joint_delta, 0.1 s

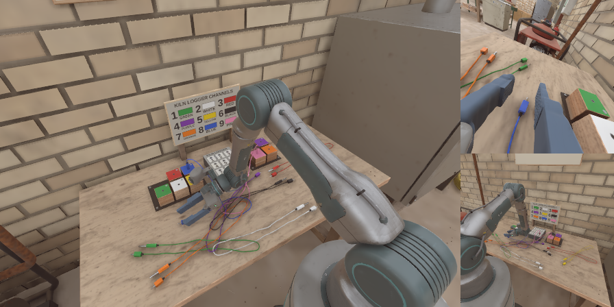R joints 0 62 104 93 67 8, 572 232 63, 13 92 -37, 99 -9 12, 42. Torso joints 283. Base. Camera 45 324 760, 66 -40 -64, -54 -84 -3

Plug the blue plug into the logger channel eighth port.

R500506496499501498500
